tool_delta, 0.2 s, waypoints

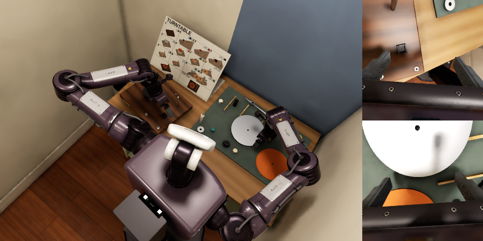R 487 1227 567, 4 100 9, 69 -9 72, 110. L -8 1132 666, 36 92 -15, 47 -32 -82, 110. Base. Camera 1293, 5 88 47, 100 -6 0

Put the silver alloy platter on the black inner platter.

R500500500 L511519515493501514500 B500500500
